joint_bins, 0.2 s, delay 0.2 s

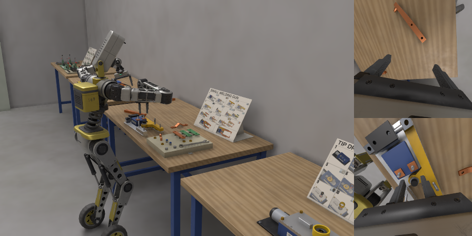R joints 82 34 -80 127 -93 98 24, 316 -86 969, 0 1 -100, 93 -37 0, 40. L joints 101 78 -86 100 -80 90 -105, 434 383 1059, 19 -18 -97, -76 60 -26, 110. Torso joints 419. Base. Camera -924 -2087 1664, 58 76 -30, 79 -61 0

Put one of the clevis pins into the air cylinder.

123 166 133 134 129 125 117 74 128 128 128 128 128 128 128 255 128 128 128 128
